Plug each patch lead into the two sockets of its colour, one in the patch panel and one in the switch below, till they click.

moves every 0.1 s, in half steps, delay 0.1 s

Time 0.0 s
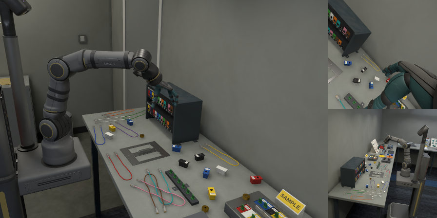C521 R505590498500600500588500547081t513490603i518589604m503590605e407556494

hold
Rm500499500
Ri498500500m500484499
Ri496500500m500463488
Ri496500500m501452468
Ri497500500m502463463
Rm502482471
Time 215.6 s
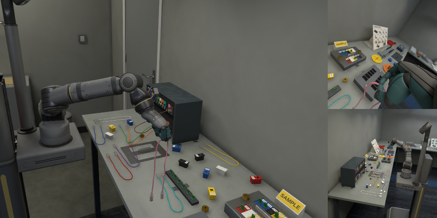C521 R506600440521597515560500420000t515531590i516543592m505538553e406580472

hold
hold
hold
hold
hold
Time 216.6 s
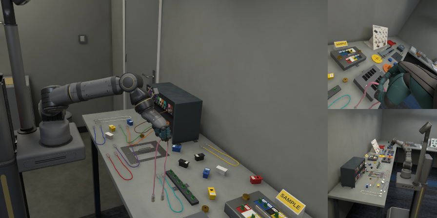C521 R506600440521597515560500420000t515531590i516543592m505538553e406580472

R476502542500504500500
R464502567500508500500e444478490
R454506585500510500500
R446506596500512500500i502491494
R443508601502512501500t501510495i502489493
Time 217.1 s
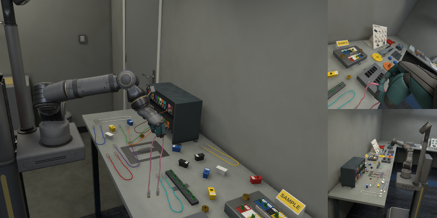C521 R500600450522597514556499417000t515531590i516543592m505538553e396575470

R440508605502514501500t502512493i503488491
R441510607502514501500t502513492i503487490
R443512604502512501500t502515491i503486488
R447516595501512503500t503516490i504484487
R461528570t502516490
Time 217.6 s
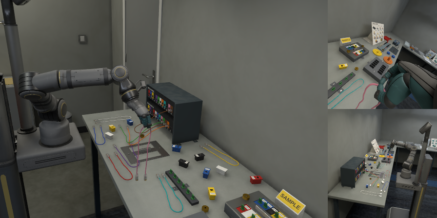C521 R488602471523596512548499412000t515531590i516543592m505538553e385567474

R477540545499506502500
R493552514t502514492i503486489
R505560493t501510495i502490493
R513564475502500501500t501508496i502492494
R519562465
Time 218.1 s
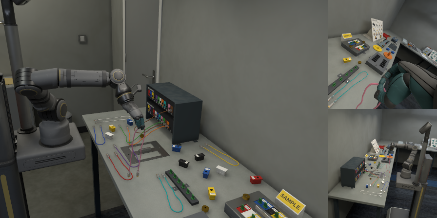C521 R484612477523597511545499411000t515531590i516543592m505538553e384567474

R522560457
R523558455
R527562450
R531568444e526536476
R534576436e530544474
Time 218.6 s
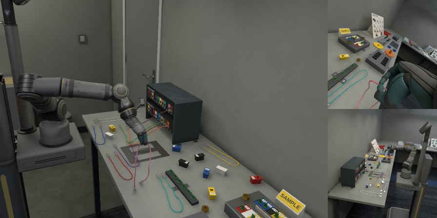C521 R489624468523597512545500411000t515531590i516543592m505538553e388572471

R536582430i502491494e534550472
R538586427t501510495i502489493e534554475
R538588427t502512494i503488492e537556477
R536588430t502513492i503487490e538558480
R534586433t502515491i503485488e536558483
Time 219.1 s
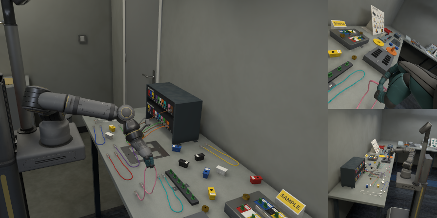C521 R496641453522597512545501411000t515531591i516543592m505538553e395583465

R532586435t502516490i504484487e536560486
R534588436e538564490
R533588438
R532586439
R528578444
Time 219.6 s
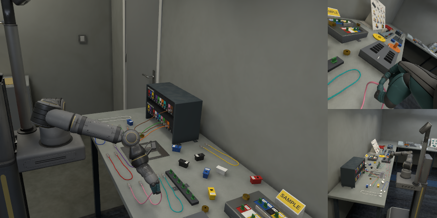C521 R503659440522597512545501411000t515531590i516543592m505538553e403596463

R524570451
R521560459
R518552466
R515542474t502512493i503488491
R511530481t501508496i502492494
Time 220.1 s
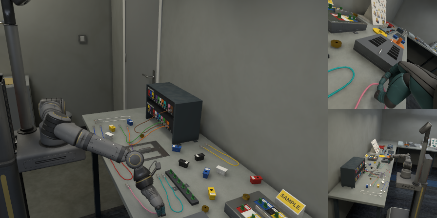C521 R507672431522597512545501411000t515531590i516543592m505538553e410605465

R508518488
hold
R501502498
hold
hold
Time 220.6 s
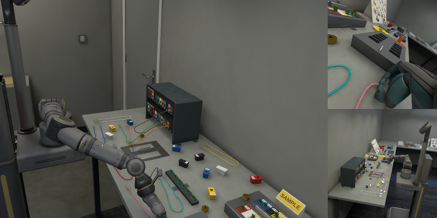C521 R508675429523597512545500411000t515531590i516543592m505538553e411607465

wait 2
Rt501507497i502493495
Rt500502498i500499497m500498503
Rt500496500i499508499m500497505
Rt500493500i499512499m500499508
Rt500492501i499512500
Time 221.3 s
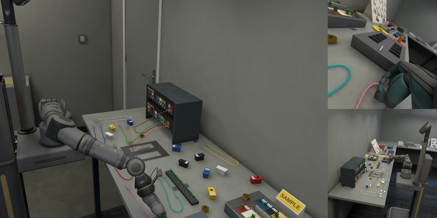C521 R508675429523597512545500411000t515530590i516546591m505536556e411607465

Ri499507501m500501504
Rt500498500m500500503
Rm500500502
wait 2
R500492500t499495500i499504500
R500482500t499492501i499507500
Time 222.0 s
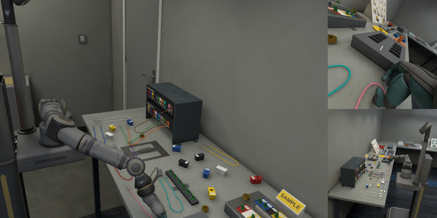C521 R508675429523597512545500411011t514523590i514557592m505536563e411607465

R500468500
R500452500t500502500i500499500
R499422497i501496499m500500499e488468497
R500396500t501508498i501492498m500500498e482460498
R499370502t501510497i502490496m500500497
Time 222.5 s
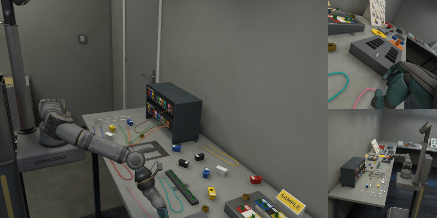C521 R508664428523597511545500411012t514522591i515556591m505536562e409602465

R499358502500500500500t500499500i500499500m500500501
R499372502t500498501i499504502
R501400503
R501440503
Rt500499500i500501500
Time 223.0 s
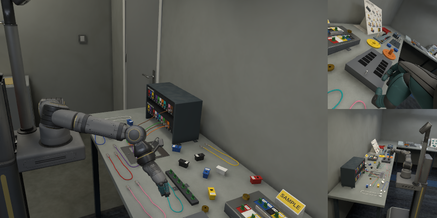C521 R508641429523597512545500411012t514523591i514557592m505536563e407593466

R502488501
hold
hold
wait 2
R507498500493494500500
R516496499479486502500
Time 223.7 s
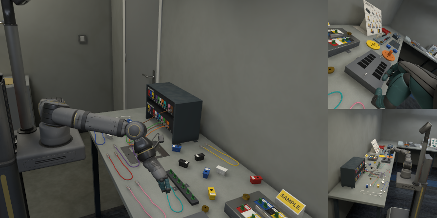C521 R508639428523597511545500411012t514522590i514557592m505536563e408592466

R530494499462472503500
R542490499442458506500e518480517
R556484507426440510500e522470525
R566478516410424514500e527462531
R571476531399406520500e528458536
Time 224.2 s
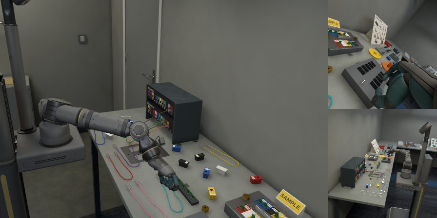C521 R514638427520597489563478425012t514522590i514557592m505536563e410590469

R568482549395394525500e526456540
R560496565407390526500e526460540
R547514573439398519500e524470536
R533532576484414509500e522486527
R517542577528430502500e524502519
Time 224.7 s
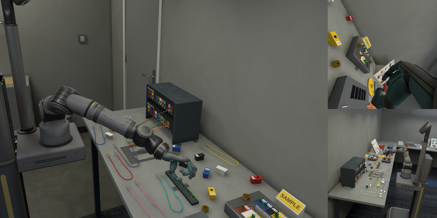C521 R529636437535577447593466511012t514522590i514557592m505536563e417581477

R499546582560444505500e524514511
R482540587576450513500e523520509
R463532589582456522500e523522509
R444522588579458533500e523520509
R428514584578462542500e524522507
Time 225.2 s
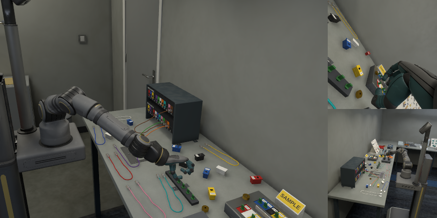C521 R527645455541591497587462532012t514522590i514557592m505536563e421584480

R416504576571464549500e523522506
R408496568564466556500e520522509
R407488558555470557500e519520508
R408482549547474559500e518516510
R415478539539478556500e514514507
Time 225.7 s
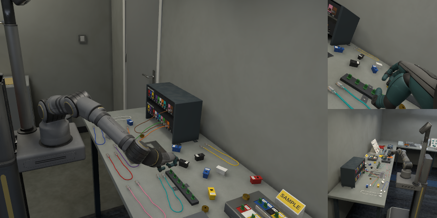C521 R508645470503589545590477538012t514522590i514557592m505536563e425588481

R426476530531480550500e513516506
R440478524524484543500e511514505
R455482515516488533500
R470486511511492522500
hold
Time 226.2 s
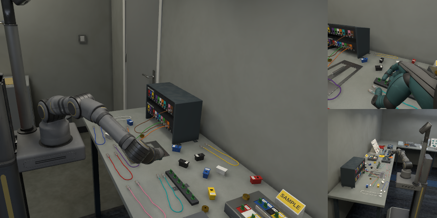C521 R494640476471575559589498546012t514522590i514557592m505536563e427590482

hold
hold
hold
R500534500
R500566500
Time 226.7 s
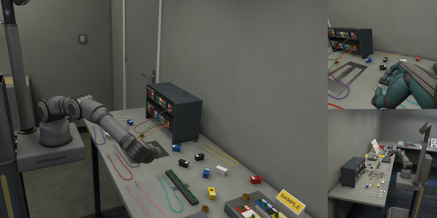C521 R493640476468573560588500547012t514522590i514557592m505536563e427590482

R499582502
R499572502
R499548502
hold
hold
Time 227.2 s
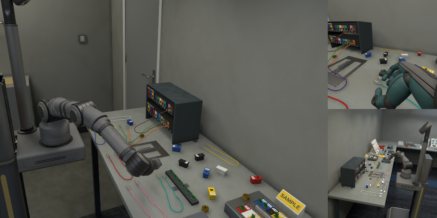C521 R492653476468573560588500547012t514522590i514557592m505536563e428596481

hold
hold
R491518503
R478540504
R464564507
R456578508499498502500
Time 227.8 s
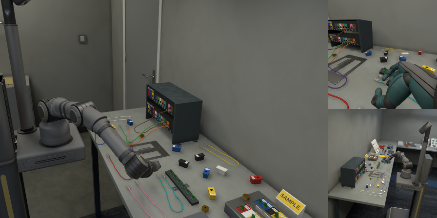C521 R490657477468573560588500547012t514522590i514557592m505536563e428596480

R457580509
R463572508
R476560510
R485548511
R493534510
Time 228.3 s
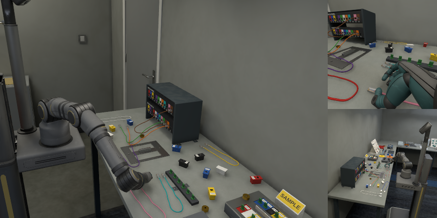C521 R483672478467573560588500548012t514522590i514557592m505536563e427598479

R494524508
hold
R501506503
hold
Rt500503500i500497500
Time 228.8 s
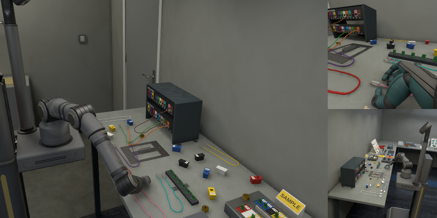C521 R482676479467573560588500548012t515522590i515557591m505536563e427599479

Rt500505500i500495500
hold
Ri501496500
Ri501496500
Ri500496501
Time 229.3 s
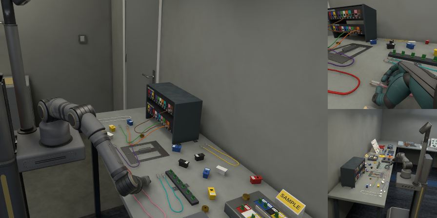C521 R482676479467573560588500548005t515526590i515552591m505536563e427599479

Rt499502500i500496500
Rt499503500i500496500
Rt500499500i500499500
Rt500505497i501494497m500500499
Rt501512494i502488493m500500497
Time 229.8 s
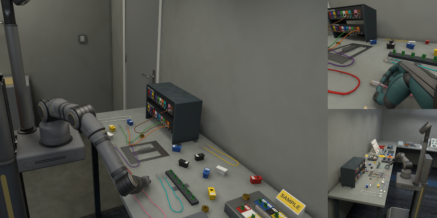C521 R482676479467573560588500548003t515527590i515548592m505536563e427599479

Rt501516492i503485491
Rm500500497
R499500502t501516492m500500497
Rt501516491i502485490
Rm500500497
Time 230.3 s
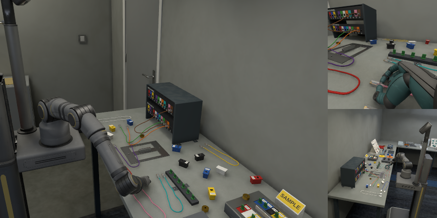C521 R482676479467573560588500548001t515528590i516548592m506537558e427599479

hold
hold
R500486500m500500498
R500470500503500502500
R503444495513504506500t501514492i502486491m500500498
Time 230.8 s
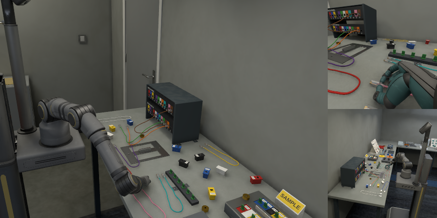C521 R482674479467573560588501548001t515528590i516548592m506537555e427598479

R508426488525508513500t500510495i501490494m500501498
R514408480544514521500t500507497i501492496
R516398472561520527500
R519386465570530529500t501509496i502491495
R521374459573542524500t501511495i502489494
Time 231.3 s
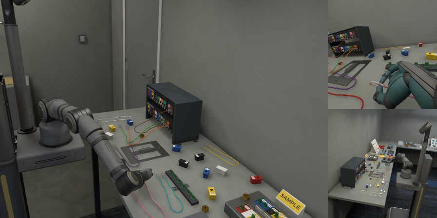C521 R485655476466547582592500538002t515528591i517547592m506538553e425605476

R524362454567558515500t501512493i501488492
R527354453560572507500t502514492i501487491e444394479
R532348454551582503500t502516491i503485490
R534348458546586500500t501512494i502489493
R532346464540586498500t501510495i502490494
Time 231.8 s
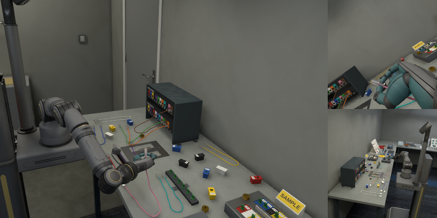C521 R492625467510507599600498490002t515528591i516547592m506538553e414587472

R530344474534582497500t501507496i501492495
R524338490527574496500
R522334503519568496500
R520326514514562497500
R519322518511558495500
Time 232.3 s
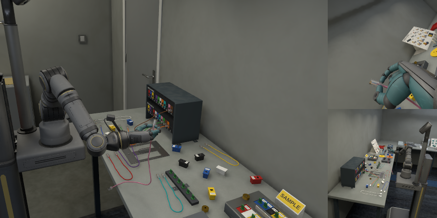C521 R499591463558489581581502442002t515528590i517547592m506538553e401560487

R517324521507556493500
R517330521507552493500
R517344521505548493500t501509496i500491495
R516360519505542493500t502511495i501490494
R513390513503534495500t501510495i501491494
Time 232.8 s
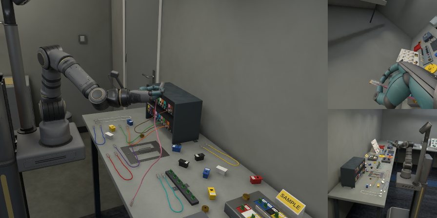C521 R503558466582483555556502417002t515528590i515547592m506538553e391548509

R509422511502524497500t502508496i502492495
R505456506501514498500t501508497
hold
Ri501493496
R502498501
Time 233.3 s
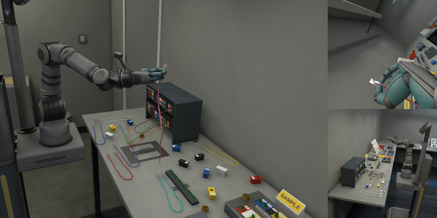C521 R504548467587482545546502411002t515528591i517547592m506538553e389546514

hold
hold
hold
hold
hold
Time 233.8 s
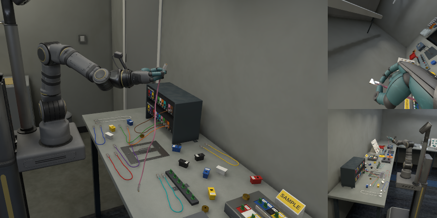C521 R504548467587481545546502411002t515528591i516547592m506538553e389546515

hold
hold
hold
hold
hold
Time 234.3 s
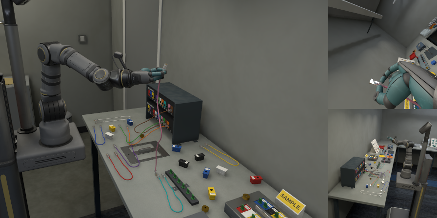C521 R504548467587481545546502411002t515528591i516547592m506538553e389546515

hold
hold
hold
hold
hold
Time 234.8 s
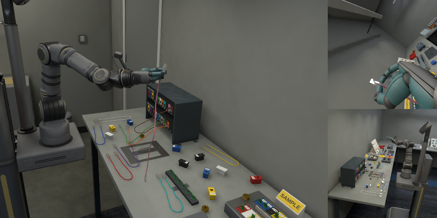C521 R504548467587481545546502411002t515528591i516547592m506538553e389546515

hold
hold
hold
hold
hold
